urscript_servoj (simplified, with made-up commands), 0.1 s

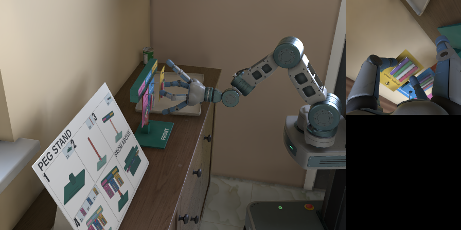R joints -77 102 31 115 -22 -56 -108, 685 -23 162, 97 -23 5, 23 97 0, 52, tips 0 -34 158, 107 0 150, 0 37 158, -115 0 146. Torso joints 492. Base. Camera 753 1567 931, -5 -87 -49, -100 5 2
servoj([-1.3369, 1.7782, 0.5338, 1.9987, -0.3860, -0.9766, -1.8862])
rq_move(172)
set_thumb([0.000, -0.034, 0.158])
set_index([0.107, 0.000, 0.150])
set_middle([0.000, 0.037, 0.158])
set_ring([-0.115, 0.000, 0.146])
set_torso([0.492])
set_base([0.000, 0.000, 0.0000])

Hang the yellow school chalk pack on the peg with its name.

servoj([-1.3081, 1.7417, 0.5607, 1.9642, -0.3703, -0.9716, -1.8718])
rq_move(196)
set_thumb([0.000, -0.030, 0.156])
set_index([0.107, 0.000, 0.151])
set_middle([0.000, 0.029, 0.155])
set_ring([-0.114, 0.000, 0.146])
